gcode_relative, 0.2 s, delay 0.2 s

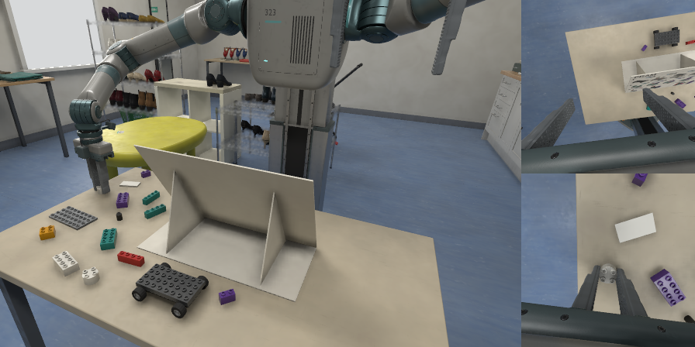R 415 -531 757, 0 0 -100, 10 100 0, 30. L 551 284 1216, 0 0 -100, 0 -100 0, 128. Base. Camera 1050 301 1249, -84 -34 -42, -39 92 3

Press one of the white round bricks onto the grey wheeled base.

T1 G91 G1 X25.5 Y28.6 Z14.8 A0.0 B0.0 C6.1 S13.5
T2 G91 G1 X0.0 Y-0.4 Z0.1
